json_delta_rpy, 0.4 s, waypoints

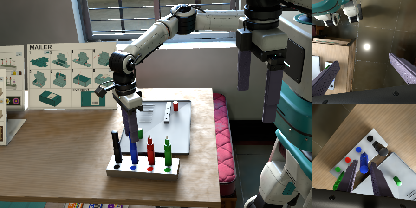R 574 -119 925, -1 0 -100, 33 -95 -1, 33. L 310 207 1200, 0 0 -100, 0 100 0, 128. Base. Camera 599 831 1591, -10 -86 -51, -99 16 -7

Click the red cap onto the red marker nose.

{"right": {"position": {"x": -3.3, "y": -5.4, "z": 23.2}, "rotation": {"roll": -0.5, "pitch": -0.4, "yaw": -0.5}, "grip": 0.25}, "left": {"position": {"x": -0.6, "y": -0.3, "z": -0.4}}, "base": {"forward": -0.7, "left": -0.1, "turn_left": 0.0}}
